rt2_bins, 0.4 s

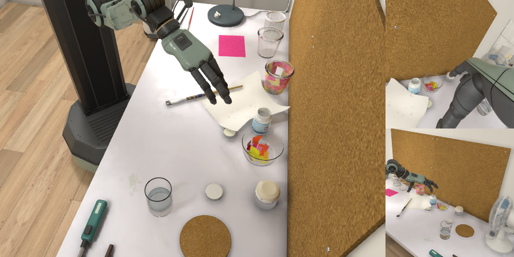R 709 109 205, 23 28 -93, 97 -4 23, 115, tips 17 -37 136, 28 121 150, 5 167 137, -16 125 145. Camera 1231 -294 786, -53 36 -77, 55 83 1

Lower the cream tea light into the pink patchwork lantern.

0 134 123 99 109 143 180 0 128 128 128 128 128 128 128 128 128 128 128 128
